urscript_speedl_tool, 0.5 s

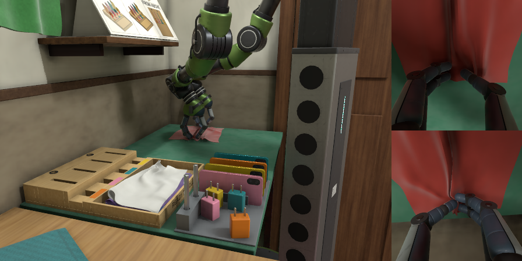R 33 334 1402, 1 100 0, -95 1 32, 0, tips 0 -7 141, 12 5 145, -12 8 144. L -9 334 1219, 0 100 0, 95 0 -32, 16, tips 0 15 143, 12 -18 146, -12 -18 145. Base. Camera 350, 0 25 97, 100 1 0

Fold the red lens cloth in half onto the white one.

speedl(in_tool([0.000, 0.000, 0.000, 0.00, 0.00, 0.00]), a=5) # right
rq_move(255) # right
set_thumb([0.000, 0.000, 0.000]) # right
set_index([0.000, 0.000, 0.000]) # right
set_middle([0.000, 0.000, 0.000]) # right
speedl(in_tool([0.000, 0.012, 0.001, 0.00, 0.00, 0.00]), a=5) # left
rq_move(255) # left
set_thumb([0.000, -0.027, -0.014]) # left
set_index([0.000, 0.024, -0.010]) # left
set_middle([0.000, 0.026, -0.009]) # left
set_base([0.000, 0.000, 0.000])
